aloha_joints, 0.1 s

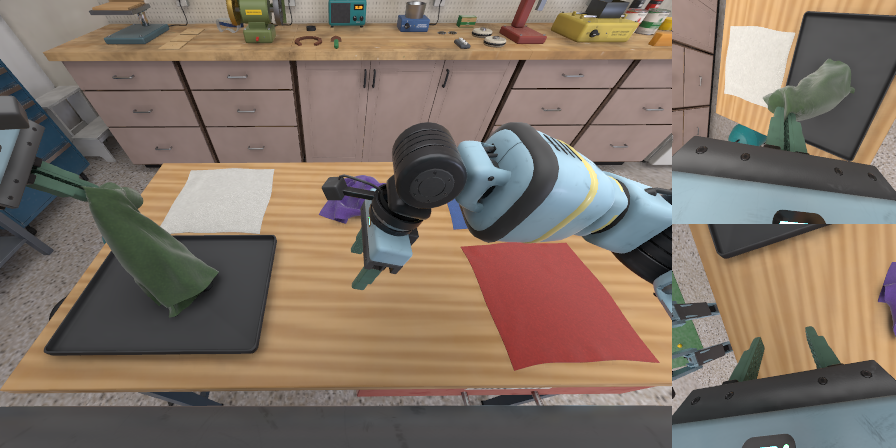R joints 99 30 -75 118 85 -86 -4, 401 -39 992, 1 28 -96, 100 -2 0, 59. L joints 93 80 -51 118 92 -82 -53, 463 380 1099, 42 -21 -89, -91 -3 -42, 3. Torso joints 449. Base. Head 0 49. Camera 167 0 1361, 66 0 -75, 0 -100 0
[1.619, 1.402, -0.893, 2.061, 1.599, -1.435, -0.934, 0.03, 1.732, 0.531, -1.315, 2.055, 1.490, -1.497, -0.063, 0.53, 0.449, 0.000, 0.000, 0.000, -0.001, 0.849]

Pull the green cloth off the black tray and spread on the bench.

[1.622, 1.420, -0.878, 2.071, 1.605, -1.412, -0.938, 0.00, 1.731, 0.531, -1.315, 2.055, 1.490, -1.497, -0.063, 0.53, 0.449, 0.000, 0.000, 0.000, -0.001, 0.849]
